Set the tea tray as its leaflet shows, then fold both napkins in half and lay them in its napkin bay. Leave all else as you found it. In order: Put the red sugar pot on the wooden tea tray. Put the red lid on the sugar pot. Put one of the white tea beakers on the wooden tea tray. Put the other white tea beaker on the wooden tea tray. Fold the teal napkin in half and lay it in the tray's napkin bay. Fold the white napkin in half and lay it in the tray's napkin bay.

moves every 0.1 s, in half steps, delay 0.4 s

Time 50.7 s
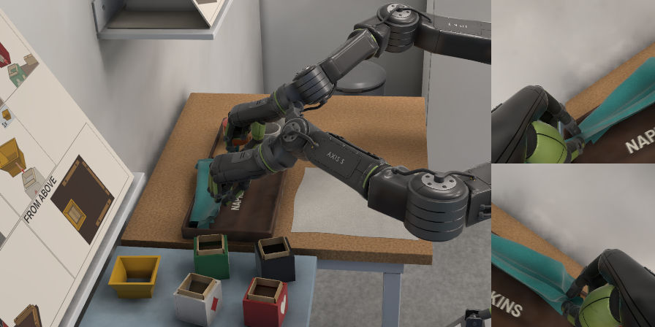C531 R486726620469595502406469516000t516538622i517554623m506545562r490543556l478542551e575680674 L480726577470595509594531485000t516461623i517447623m506455563r490457556l478459551e565687508

R515510501 L515510499
L506502500
R502498501 L503498503
hold
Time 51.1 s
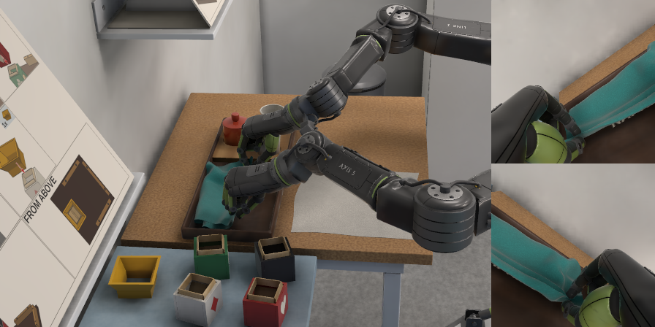C531 R492731619469595502406469516000t516538622i517554623m506545562r490543556l478542551e575682677 L486732576470595509594531485000t516461623i517447623m506455563r490457556l478459551e567689504

hold
hold
R501496503 L503496503
R503496505 L503496505
L503496505
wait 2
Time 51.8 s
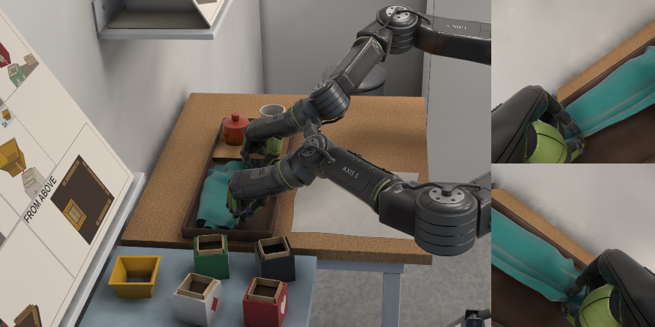C531 R493732619469595502406469516000t516538622i517554623m506545562r490543556l478542551e575682677 L486733576470595509594531485000t516461623i517447623m506455563r490457556l478459551e567689504

hold
hold
hold
hold
